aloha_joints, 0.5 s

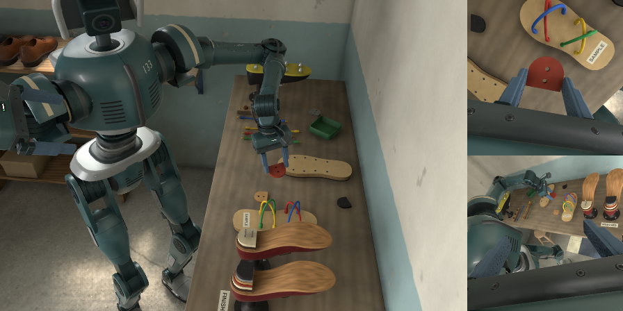R joints 75 82 -26 111 -32 86 -8, 306 -251 1344, 13 86 -50, 89 -32 -33, 110. L joints 58 70 -68 126 -115 85 25, 398 292 957, 22 5 -97, -47 -87 -15, 52. Torso joints 449. Base. Camera 987 -456 1809, -55 53 -65, 69 72 0
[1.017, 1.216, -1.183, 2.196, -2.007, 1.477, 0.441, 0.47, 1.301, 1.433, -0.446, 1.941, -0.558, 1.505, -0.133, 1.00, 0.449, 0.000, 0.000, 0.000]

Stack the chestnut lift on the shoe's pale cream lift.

[1.172, 0.920, -1.194, 1.908, -1.804, 1.633, -0.290, 0.39, 1.300, 1.433, -0.446, 1.941, -0.557, 1.505, -0.134, 1.00, 0.449, 0.000, 0.000, 0.000]
